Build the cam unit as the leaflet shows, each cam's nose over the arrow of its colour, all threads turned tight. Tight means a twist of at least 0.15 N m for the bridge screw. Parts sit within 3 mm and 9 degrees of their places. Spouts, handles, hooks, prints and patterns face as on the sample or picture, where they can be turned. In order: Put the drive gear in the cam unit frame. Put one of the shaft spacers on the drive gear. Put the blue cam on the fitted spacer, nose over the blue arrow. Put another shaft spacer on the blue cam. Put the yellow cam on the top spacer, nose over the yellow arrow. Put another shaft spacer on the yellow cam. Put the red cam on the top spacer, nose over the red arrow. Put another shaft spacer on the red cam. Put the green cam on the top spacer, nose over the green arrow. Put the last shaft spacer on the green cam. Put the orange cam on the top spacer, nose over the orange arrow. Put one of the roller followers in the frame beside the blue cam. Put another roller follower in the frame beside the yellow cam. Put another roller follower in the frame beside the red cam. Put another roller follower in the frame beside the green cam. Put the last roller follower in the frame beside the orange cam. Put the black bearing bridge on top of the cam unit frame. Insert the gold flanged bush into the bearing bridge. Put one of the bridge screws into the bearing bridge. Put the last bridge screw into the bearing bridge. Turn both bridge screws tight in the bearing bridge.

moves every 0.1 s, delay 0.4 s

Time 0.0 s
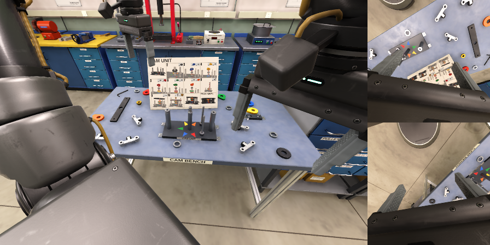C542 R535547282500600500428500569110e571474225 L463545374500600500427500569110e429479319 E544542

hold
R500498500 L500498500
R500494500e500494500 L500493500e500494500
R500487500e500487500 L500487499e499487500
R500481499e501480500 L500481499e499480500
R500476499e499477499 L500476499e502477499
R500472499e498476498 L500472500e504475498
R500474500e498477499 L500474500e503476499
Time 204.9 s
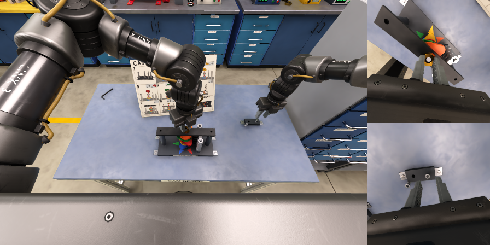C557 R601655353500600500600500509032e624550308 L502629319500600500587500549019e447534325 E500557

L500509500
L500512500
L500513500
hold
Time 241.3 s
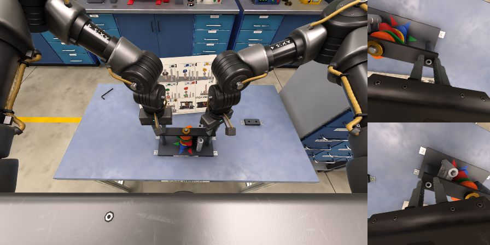C557 R530633318500600500416500446022e584538325 L476633319500600500400500497023e432520322 E500557

R500499500500444500500 L500500500500444500500
R500499500500443500500e497492499 L500500500500443500500
R500500499500442500500 L500499500500442500500
R500500500500442500500 L500500500500442500500
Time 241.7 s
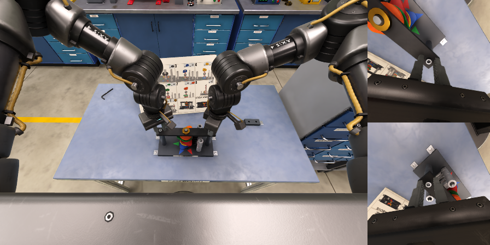C557 R530633318501600500460500408022e583537325 L476633319500600500419500441023e430522323 E500557

R500500500500443500500 L500499500500443500500e498504501
R500500500500443500500 L500500500500443500500
R500500500500443500500e496493499 L500500500500443500500
R500500500500443500500 L500500499500443500500
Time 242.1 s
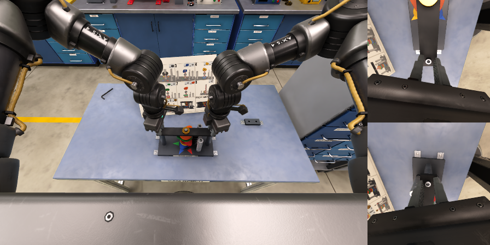C557 R530633318500600500538500408022e582534325 L476633319500600500486500401023e429524323 E500557

R500499500500443500500 L500499500501443500500e498503501
R500499500500444500500 L500499500501444500500
R500499500500444500500 L500500500500444500500
R500500500500443500500 L500500499500443500500e497505501
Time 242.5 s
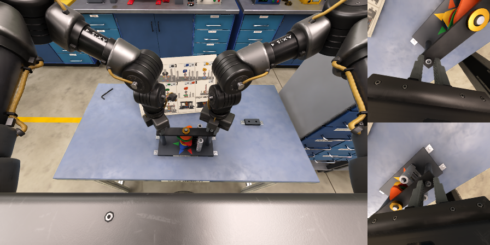C557 R530633318500600500593500464022e581532325 L476633319500600500562500422023e427526324 E500557

R500500500500443500500 L500500500500443500500
R500500499500443500500e496493499 L500500500500443500500
R500499499500444500500 L500500500500443500500
R500499500500443500500 L500499500500443500500e497505501
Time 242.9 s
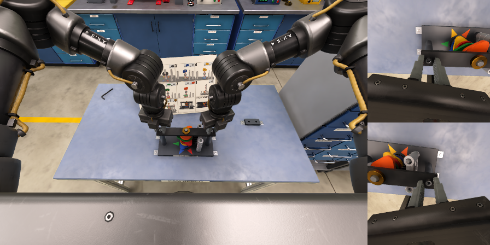C557 R530633318500600500591500542022e581531325 L476633319500600500600500490023e426528325 E500557

R500500500500443500500 L500499500500443500500
R500500500500442500500 L500500500500443500500e499502500
R500500500500443500500 L500500499500443500500
R500499499500443500500e497495499 L500500499500443500500
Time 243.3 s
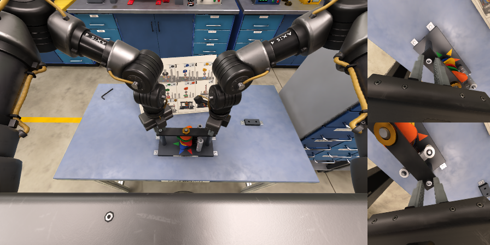C557 R530633318500600500533500594022e580529324 L476633319500600500576500565023e425531325 E500557

R500499499500443500500 L500499500500443500500
R500499500500446500500 L500500500500447500500
R500500500500466500500 L500500500500466500500
R500500500500487500500 L500500500500486500500
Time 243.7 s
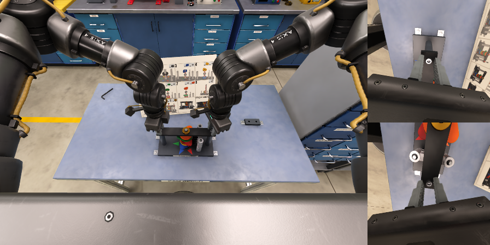C557 R530632318500600500454500589022e579527324 L476632319500600500506500600023e424532325 E500557

hold
R500500500500500500478 L500500499500500500478
hold
hold
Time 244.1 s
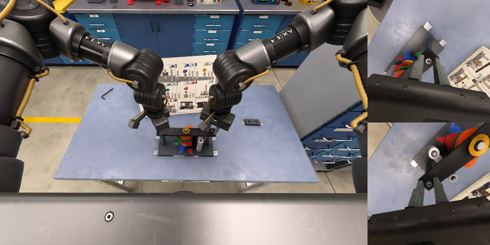C557 R530633318500600500412500547022e579526324 L476633319500600500448500585023e423535325 E500557

hold
hold
hold
hold
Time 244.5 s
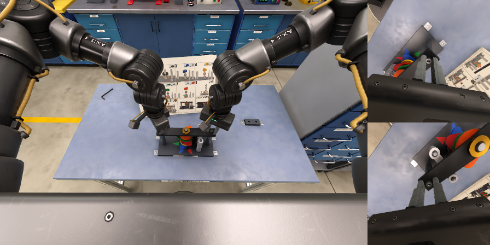C557 R530633318500600500412500547013e579526324 L476633319500600500447500585013e423535325 E500557

hold
R500500499500522500500e498498500 L500500500500522500500e501496499
R500500499500544500500 L500500500500544500500
R501500499500555500500 L500500500500555500500
R501500499499557500500 L500500499500557500500e503494499
R501500499499556500500 L500500499500556500500
R501500499500557500500e500503500 L500500499500556500500
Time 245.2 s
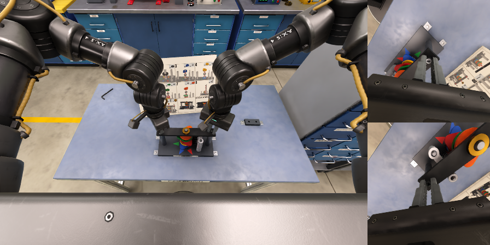C557 R530633318500600500417500555011e578526324 L476633319500600500456500590012e423534325 E500557

R501500499500557499500 L500500499500557501500
R501500499500556499500 L500499499500557501500e506492499
R501500498500557500500 L500499499500557500500
R501499498500557500500 L500499499500556500500
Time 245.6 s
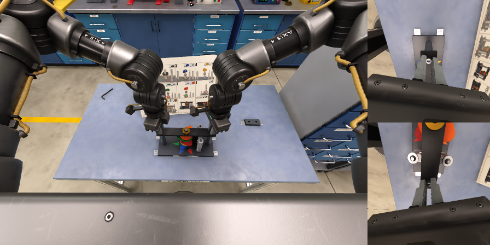C557 R530633318500600500480500598011e580528324 L476632319500600500533500594012e424532325 E500557

R501499498500556500500 L500499499500556500500
R501499498500556500500e501503500 L500499499500556500500e504493499
R501499498500557500500 L500499499500557500500
R500499498500557500500 L500499499500556500500
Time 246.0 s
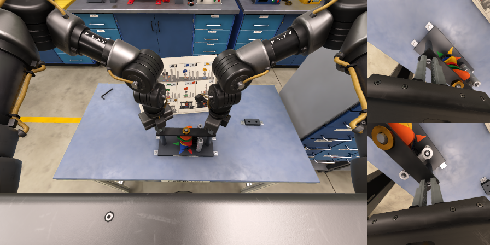C557 R530632318500600500557500582011e580529324 L476632319500600500591500542012e425530324 E500557

R500499498499556500500e501504500 L500499499500556500500e504493499
R500499498499556500500 L500499499500556500500
R500499498500557500500 L500499499501557500500
R500499498500557500500e501503500 L500499499500557500500
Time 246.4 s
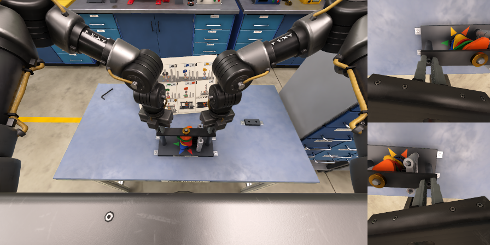C557 R530633318500600501598500517011e581531324 L476633319500600500593500464012e426528324 E500557

R500499498500556500500 L500499499500556500500
R500499498500557500500 L500499499500557500500e505492498
R500499499500558500500 L500499499500557500500
R501499499500557500500 L500499499500557500500
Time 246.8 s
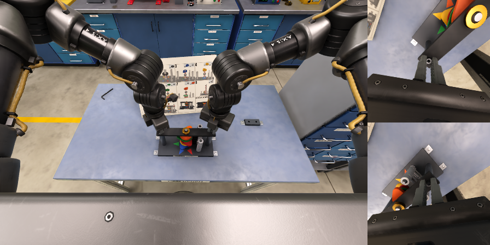C557 R530633318500600500581500442011e582533324 L476633319500600500540500408011e427526324 E500557

R501500499500557500500e501503500 L501499499500557500500
R500500498500552500500 L500499499500552500500
R500500498500534500500 L500499499500534500500e506495498
R500500499499515500500 L499499500500515500500
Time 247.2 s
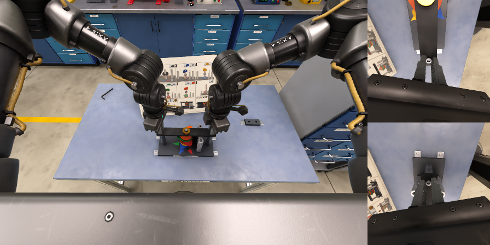C557 R530633318500600500515500401013e583534325 L476633319500600500463500407013e429523323 E500557

hold
hold
hold
hold
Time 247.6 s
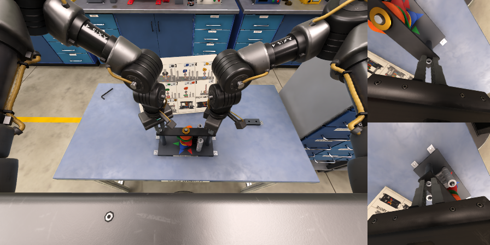C557 R530632318501600501450501413012e583535325 L476632319500600500413500451012e430521323 E500557

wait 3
L499498499500512500500
L499498499500525500500
L499498499500532500500
L500499499500531500500
L500499499500520500500
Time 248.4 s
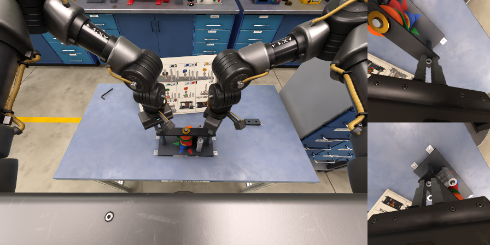C557 R530632318501600500447500415012e583536325 L476632319500600500411500454012e430521322 E500557

L499499499500508500500
hold
hold
R499500499500500500512 L499499499500500501513
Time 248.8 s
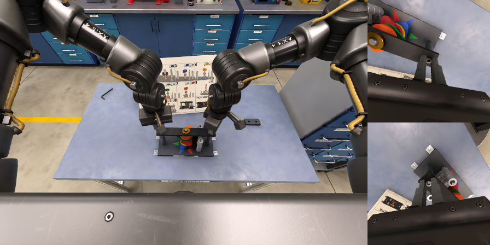C557 R530632318500600500447500415012e583536325 L476632319500600500401500490012e431520322 E500557

hold
hold
L500499500
R500498500 L500498500
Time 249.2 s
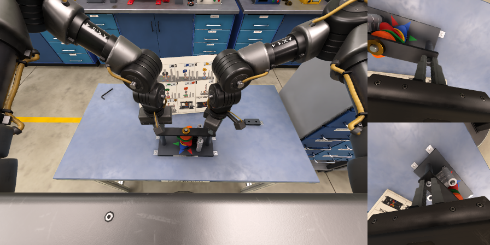C557 R530632318500600500447500415012e583536325 L476632319500600500400500497012e431520322 E500557

R501490500500499500500 L500491500500499500500
R503481500500497500536 L498482500500497500536
R512472499500491500500 L489472499500491500500e484475489
R522469499500484500500 L477468499500484500500e473472486
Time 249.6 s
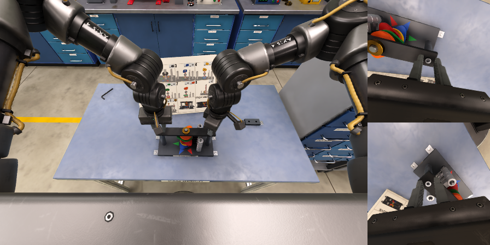C557 R530632318500600500447500415024e583536325 L476632319499600500400499497025e431520322 E500557

R533473499500481500500 L467473499500480500500e463477485
R537482500500481500500 L463483499500481500500e457491488
R532493500500485500500 L469493500500485500500e462504493
R520501501500490500500 L480501501500490500500e474509498
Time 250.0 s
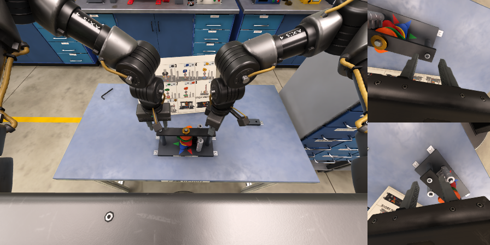C557 R532626318501600500452500412052e586530323 L474625319500600500400500492053e428514320 E500557

R509503501 L491503501e489507500
hold
hold
L500500499
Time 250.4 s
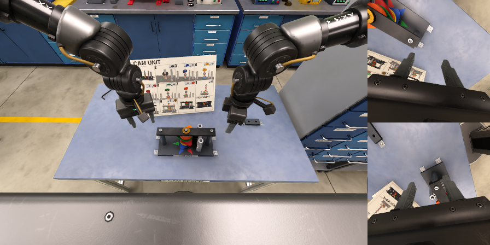C557 R545618318500600500476500403060e600524317 L460618319500600500406500467061e412509315 E500557

hold
hold
hold
hold
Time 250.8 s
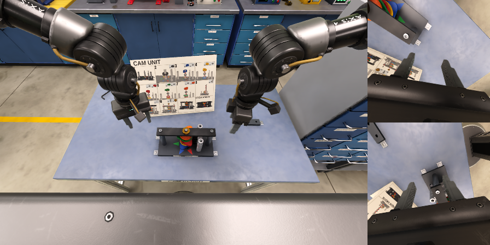C557 R547619318500600500480500402060e603525316 L458618319500600500407500463061e409511315 E500557

hold
hold
hold
hold
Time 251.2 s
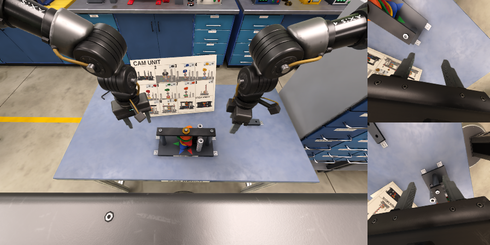C557 R547619318500600500479500402060e603525316 L458618319500600500407500463061e409511315 E500557

hold
hold
hold
hold
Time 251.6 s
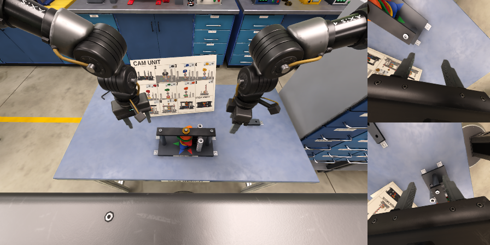C557 R547619318500600500479500402060e603525316 L458618319500600500407500463061e409511315 E500557

hold
hold
hold
hold
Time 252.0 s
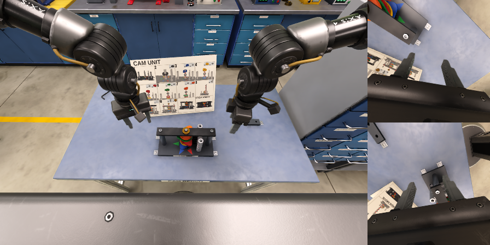C557 R547619318500600500479500402060e603525316 L458618319500600500407500463061e409511315 E500557

done
